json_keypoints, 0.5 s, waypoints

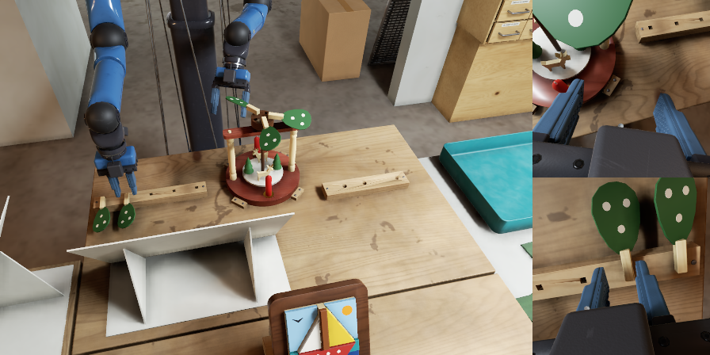R 620 -159 932, 11 2 -99, 12 -99 -1, 32. L 412 126 1020, 64 -18 -74, -27 -96 0, 78. Base. Camera 1407 154 1735, -71 6 -71, 8 100 0
{"right": {"points": [606.8, -161.8, 1051.1, 616.5, -133.5, 932.1, 622.5, -185.0, 931.6]}, "left": {"points": [334.3, 147.8, 1109.6, 398.4, 79.1, 1020.3, 424.6, 173.7, 1020.3]}, "base": [0.0, 0.0, 0.000]}

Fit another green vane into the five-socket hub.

{"right": {"points": [607.2, -168.4, 1023.0, 617.6, -140.7, 903.9, 623.5, -192.2, 903.7]}, "left": {"points": [334.4, 148.4, 1109.5, 398.5, 79.7, 1020.2, 424.7, 174.3, 1020.1]}, "base": [0.0, 0.1, 0.000]}
